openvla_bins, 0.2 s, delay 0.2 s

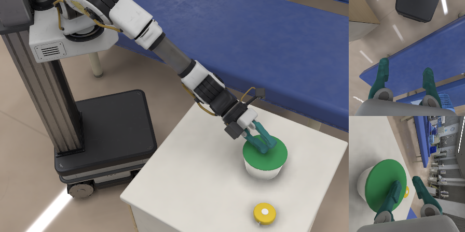R 219 69 983, 70 70 -10, 26 -39 -88, 24. L 23 -457 1385, 7 66 75, -21 -72 66, 72. Camera 887, -7 -66 -75

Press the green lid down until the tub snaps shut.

108 116 140 121 135 123 85 127 127 128 128 128 128 255
